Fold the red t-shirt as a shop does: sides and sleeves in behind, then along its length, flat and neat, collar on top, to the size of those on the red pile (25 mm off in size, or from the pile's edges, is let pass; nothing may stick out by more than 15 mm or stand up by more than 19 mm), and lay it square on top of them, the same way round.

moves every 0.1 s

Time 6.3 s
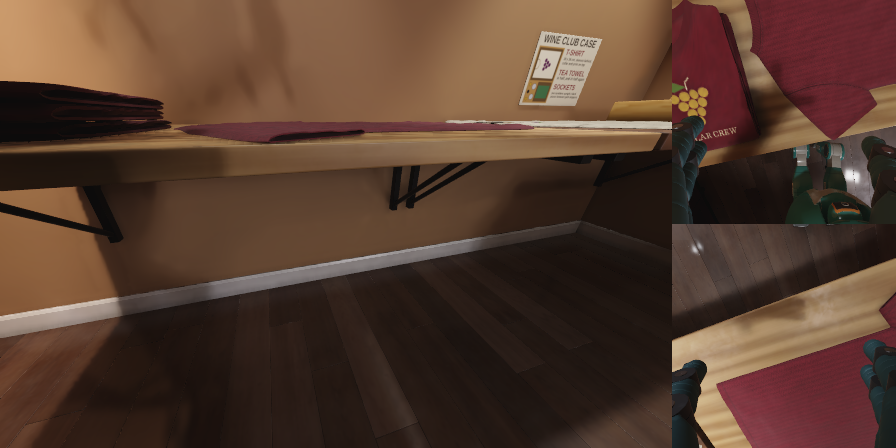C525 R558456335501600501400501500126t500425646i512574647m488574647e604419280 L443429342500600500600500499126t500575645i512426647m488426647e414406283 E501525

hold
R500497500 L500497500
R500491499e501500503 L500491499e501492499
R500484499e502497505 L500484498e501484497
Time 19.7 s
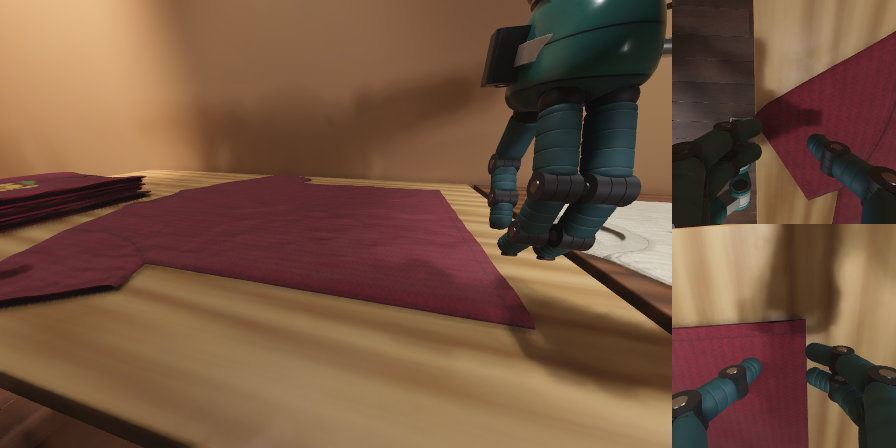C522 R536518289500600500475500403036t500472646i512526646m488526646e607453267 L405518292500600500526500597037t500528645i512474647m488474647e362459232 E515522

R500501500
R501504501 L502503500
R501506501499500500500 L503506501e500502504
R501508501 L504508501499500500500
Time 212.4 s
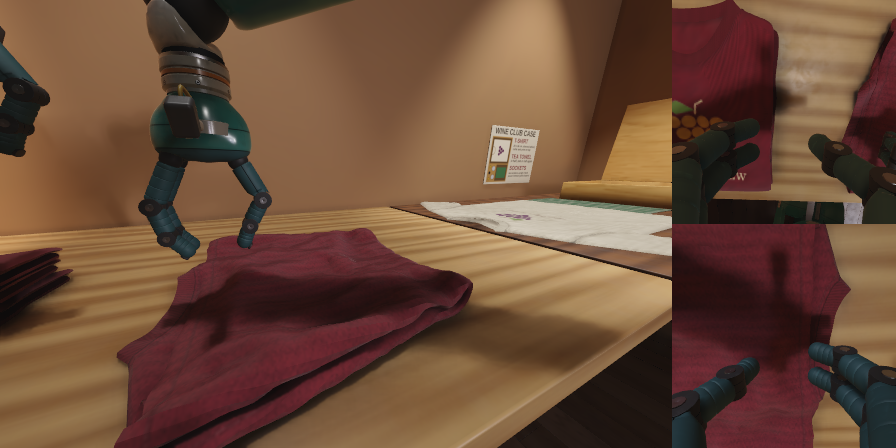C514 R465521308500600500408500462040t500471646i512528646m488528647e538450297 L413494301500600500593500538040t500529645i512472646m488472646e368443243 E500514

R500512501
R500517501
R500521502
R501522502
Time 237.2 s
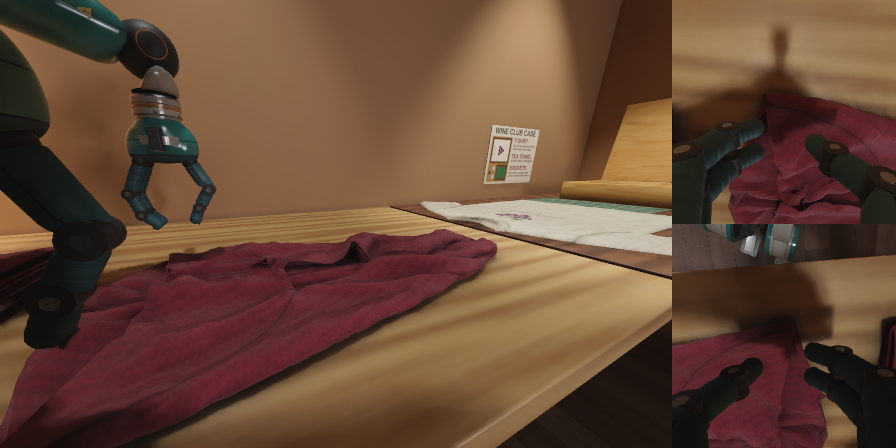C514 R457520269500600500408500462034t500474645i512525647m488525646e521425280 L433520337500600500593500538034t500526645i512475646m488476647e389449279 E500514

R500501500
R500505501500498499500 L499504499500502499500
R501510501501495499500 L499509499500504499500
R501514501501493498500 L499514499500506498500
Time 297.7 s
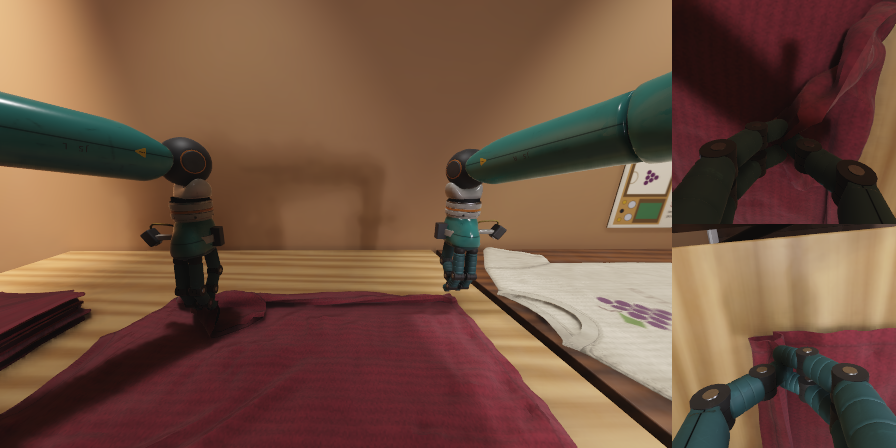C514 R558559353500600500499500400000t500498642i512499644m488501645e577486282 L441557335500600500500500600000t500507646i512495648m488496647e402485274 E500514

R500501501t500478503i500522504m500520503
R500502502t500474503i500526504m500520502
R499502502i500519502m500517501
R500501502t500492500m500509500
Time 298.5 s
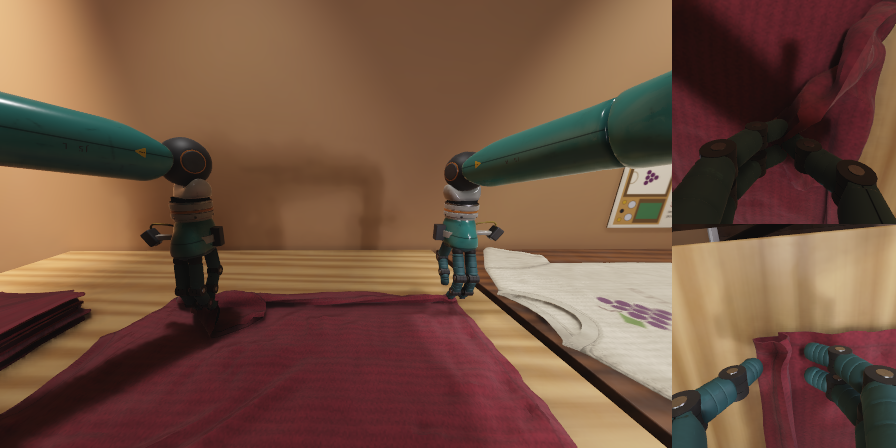C514 R558561355500600500499500400034t500474645i512525647m488525648e573487283 L441557335500600500500500600000t500507646i512495648m488496647e402485274 E500514

R500501502i500499500m500499499
R500501501
Rt500501500i500499500m500499499
hold
Rt500501500i500499500m500499500
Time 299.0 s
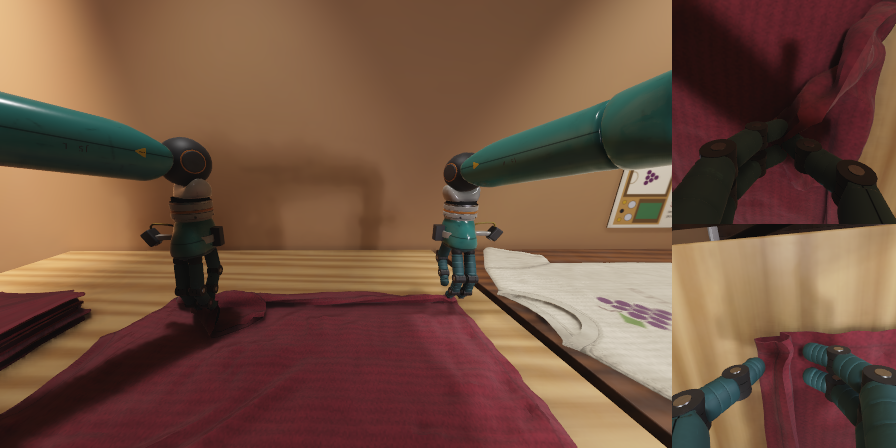C514 R558561355500600500499500400031t500475645i512524647m488523646e571488283 L441557335500600500500500600000t500507646i512495648m488496647e402485274 E500514

R500502500i500499500
R500508502
R499514503
R498515503
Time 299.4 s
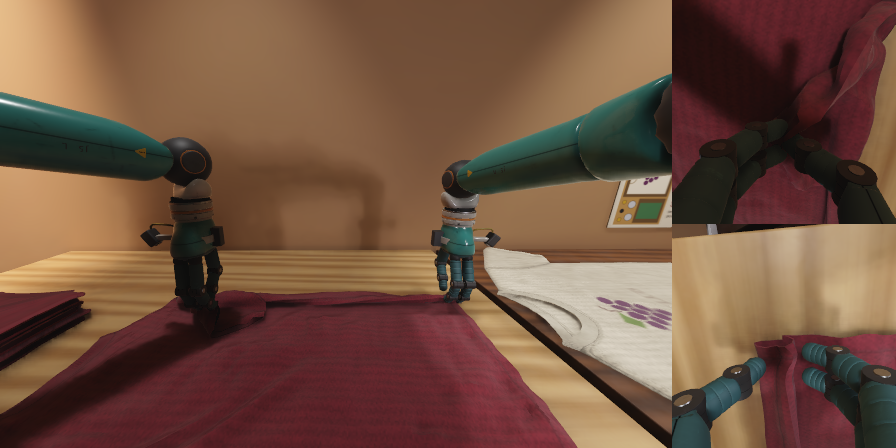C514 R558565356500600500499500400030t500476645i512523647m488523647e566490283 L441557335500600500500500600000t500507646i512495648m488496647e402485274 E500514

R499510501
R500504500
hold
hold
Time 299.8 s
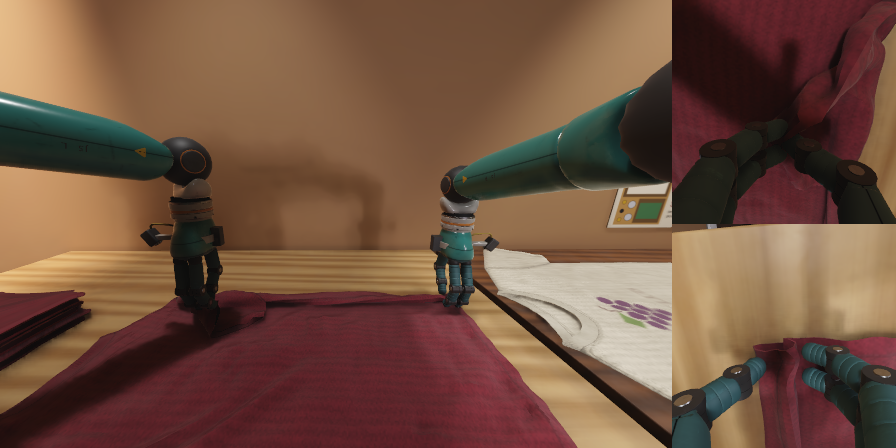C514 R558567356500600500499500400029t500476645i512523647m488523647e560492283 L441557335500600500500500600000t500507646i512495648m488496647e402485274 E500514

hold
Rt500505500i500495500m500495500
hold
Rt500505500i500495500m500495500
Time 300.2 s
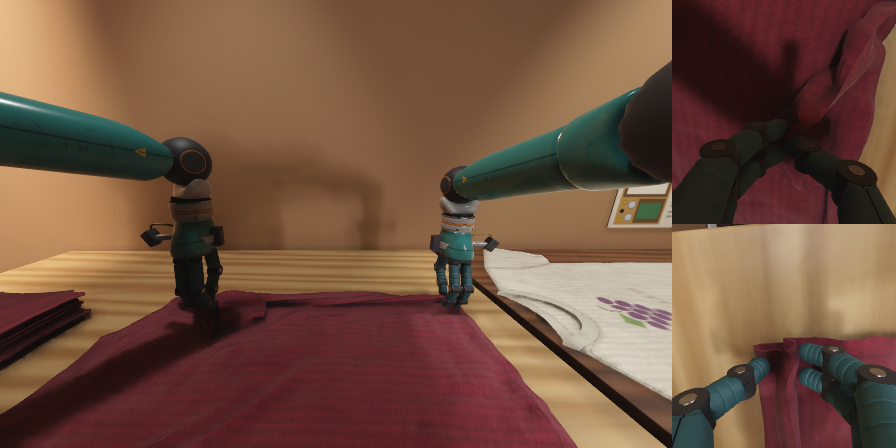C514 R558567356500600500499500400022t500480645i512519647m488519647e560492283 L441557335500600500500500600000t500507646i512495648m488496647e402485274 E500514

Rt500505500i500495500m500495500
Rt500505500i500495500m500495500
Rt500505500i500495500m500495500
Rt500505500i500495500m500495500
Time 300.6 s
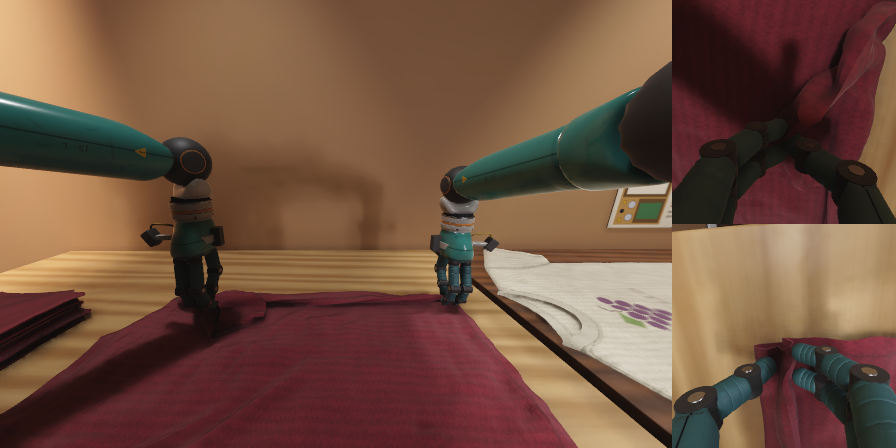C514 R558567356500600500499500400011t500486645i512514647m488514647e560492283 L441557335500600500500500600000t500507646i512495648m488496647e402485274 E500514

Rt500505500i500495500m500495500
Rt500505500i500495500m500495500
Rt500505500i500494500m500495500
Rt500505500i500494500m500495500
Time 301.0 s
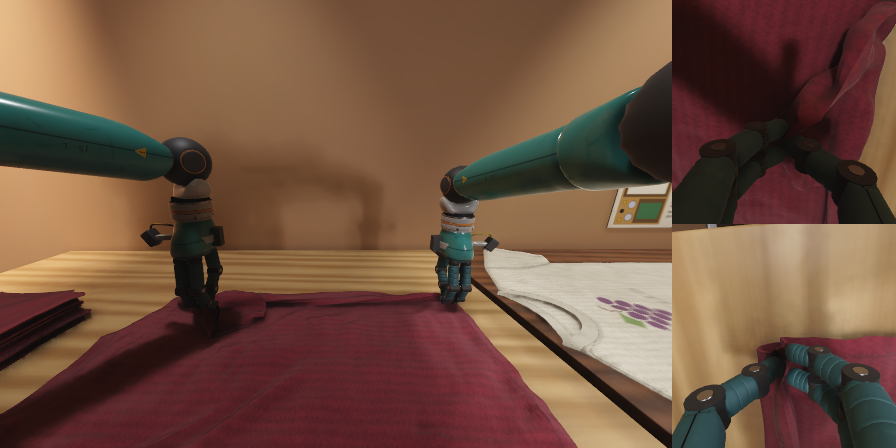C514 R558567356500600500499500400000t500491645i512508647m488508647e560492283 L441557335500600500500500600000t500507646i512495648m488496647e402485274 E500514

Rt500505500i500494500m500495500
Rt500505500i500494500m500494500
Rt500506499i500493499m500493499
Rt500505498i500495498m500495498
Rt500516492i500486493m500487494
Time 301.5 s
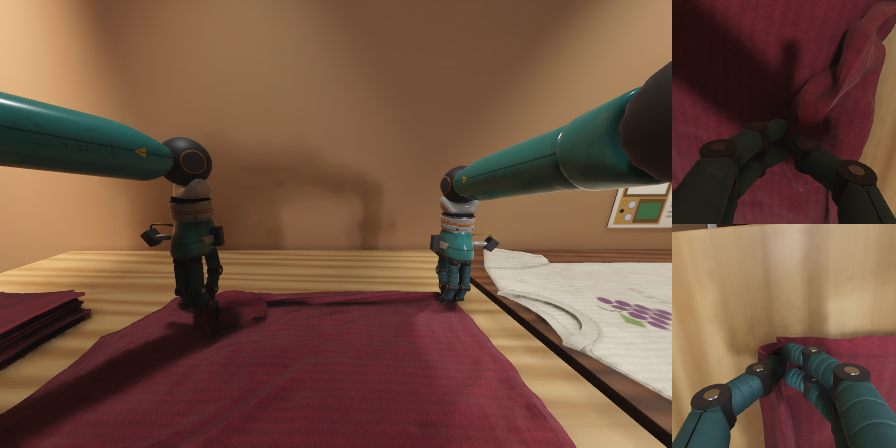C514 R558567356500600500499500400000t500492647i512506649m488506648e560492283 L441557335500600500500500600000t500507646i512495648m488496647e402485274 E500514

Rt500526485i500478488m500479489
Rt500530481i500475486m500476487
hold
hold
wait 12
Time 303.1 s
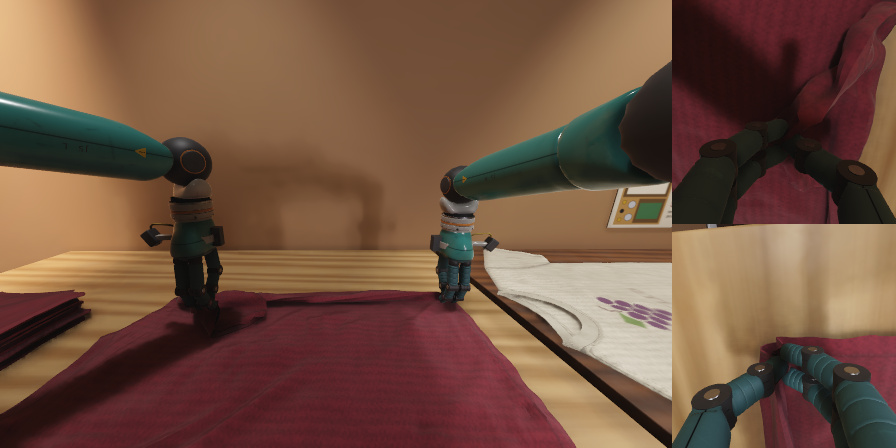C514 R558567356500600500499500400000t500494646i512505648m488505647e560492283 L441557335500600500500500600000t500507646i512495648m488496647e402485274 E500514

R500494499e525493501
R500488497e540487500 Le499496500
R501484495e535486499
R500482495e526486498
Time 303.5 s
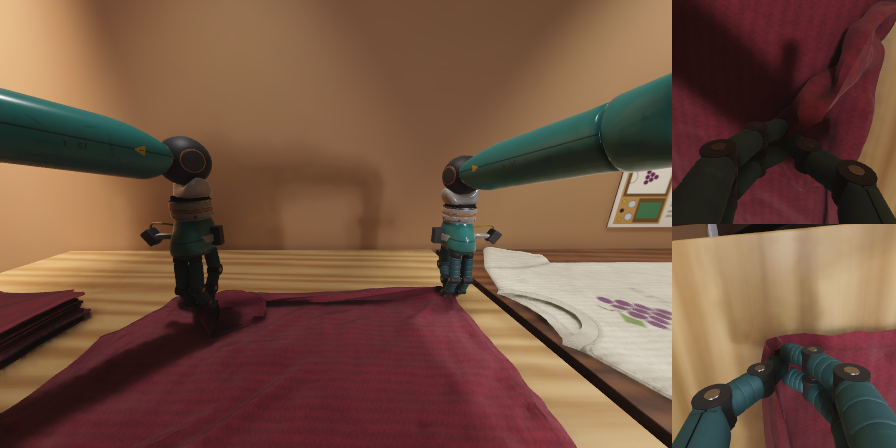C514 R558561355500600500499500400000t500494646i512505648m488505647e572488283 L441557335500600500500500600000t500507646i512495648m488496647e401484274 E500514

R500486495e518489498
R500494497
hold
R500501500
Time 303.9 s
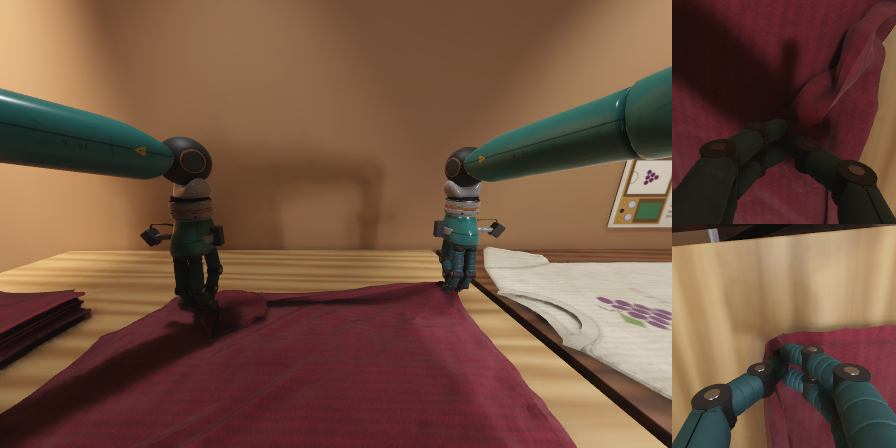C514 R558559354500600500499500400000t500494646i512505648m488505647e576485283 L441557335500600500500500600000t500507646i512495648m488496647e402484274 E500514

hold
hold
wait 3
R500498497501500500500 L499497496501500500500
R500497493502500500500 L498494491503500500500
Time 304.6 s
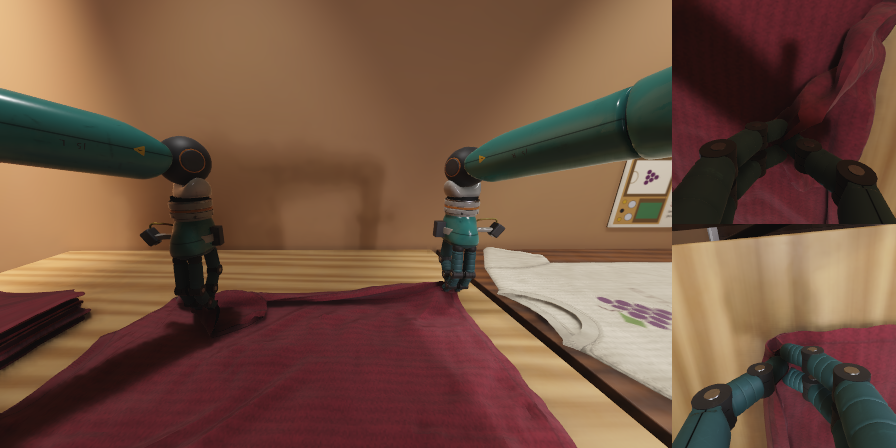C514 R558558353500600500499500400000t500494646i512505648m488505647e578485282 L441556335500600500500500600000t500507646i512495648m488496647e401483274 E500514

R501495489503500500500 L498493486504500500500
R501495486504500500500 L498493482504500500500
R501495484505500500500 L498493480504500500500
R500496482505500500500 L497493478504500499500
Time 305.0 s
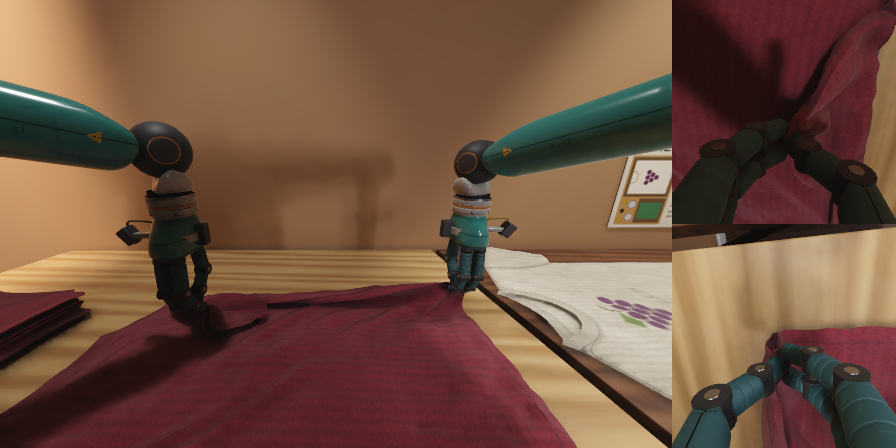C514 R558556348500600507499507400000t500494646i512505648m488505647e591481278 L440553328499600507500493600000t500507646i512495648m488496647e392481269 E500514

R500496481505500500500 L498495476505500499500
R500497481505500500500 L498497475506500500500
R500499481506500500500 L498499476506500500500
R500501481506499500500 L498502476505500500500
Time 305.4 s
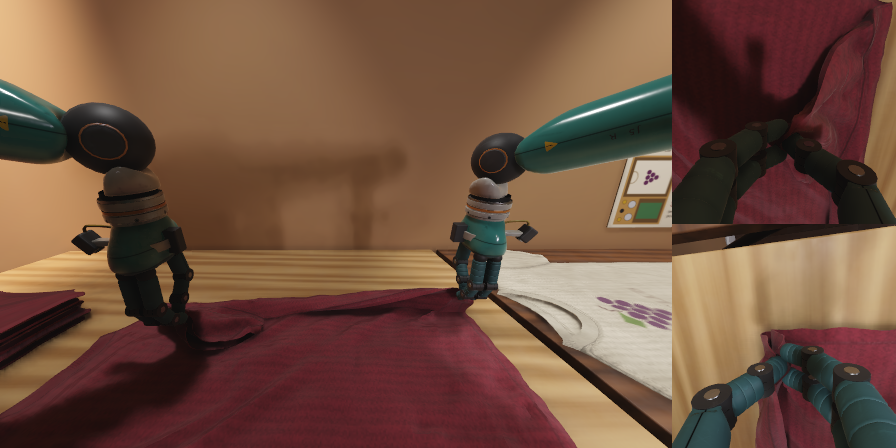C514 R558555339501599515499515401000t500494646i512505648m488505647e602477273 L439552317500599515500485599000t500507646i512495648m488496647e384478261 E500514

R500503481506499500500 L499505476505500500500
R499504482506500501500 L500507477506500500500
R499505483506500501500 L500509477506500500500
R500505484506500500500 L500509477506500500500
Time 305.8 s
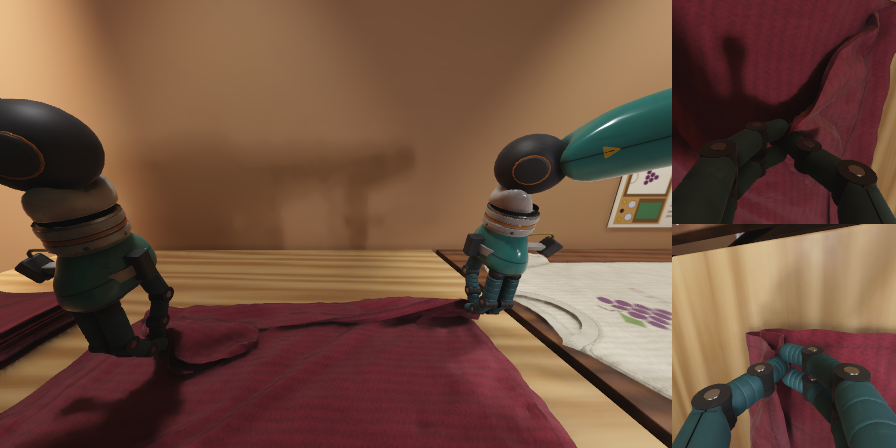C514 R558557332500597525500525403000t500494646i512505648m488505647e609476268 L439555307500597524500476597000t500507646i512495648m488496647e378479255 E500514

R500507483506500499500 L500510478506500500500
R500508483506500500500 L500511479506500500500
R500509485505500500500 L501512481506500500500e494505491
R500509488504500500500 L501511483505500500500e495505493
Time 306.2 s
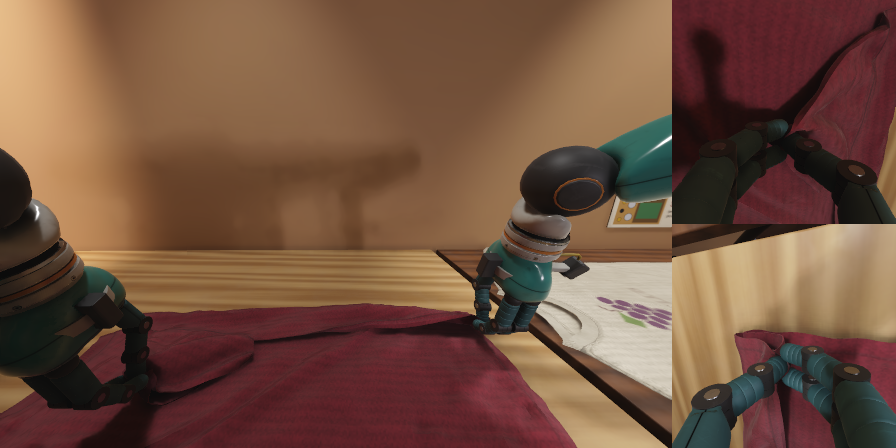C514 R558560325500594533500533406000t500494646i512505648m488505647e614477264 L439559298500594533500467594000t500507646i512495648m488496647e374481251 E500514

R499508490504500500500 L501510486504500500500
R500508492 L501509490503500500500
R500503496501500500500 L500504495
L500502498
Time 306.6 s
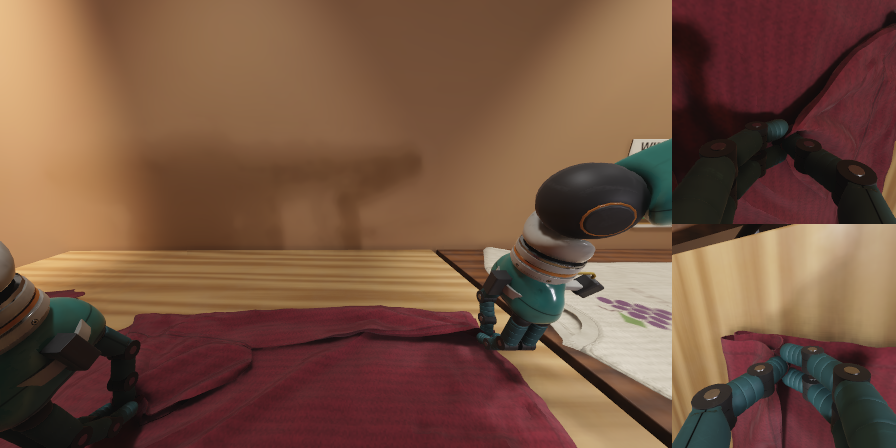C514 R558563321500593537500537407000t500494646i512505648m488505647e616479262 L440563293500593538500462593000t500507646i512495648m488496647e373484249 E500514

hold
hold
hold
R501498500 L500496505
R501496499 L499491510499500500500
